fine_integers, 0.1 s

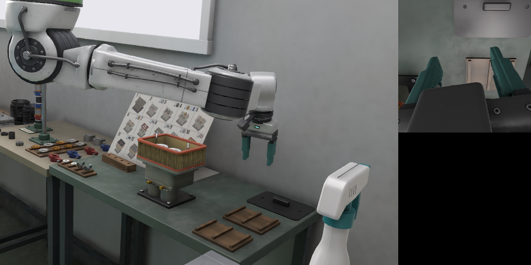R 912 -172 953, 16 4 -99, 19 -98 -1, 67. Base. Camera -104 -782 1306, 75 62 -24, 65 -75 8
91215,-17224,95288,-30932,-2989,-2584,6726,0,0,0

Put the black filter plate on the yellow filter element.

94408,-20043,92039,-31219,-841,-3089,6726,-3,-1,2
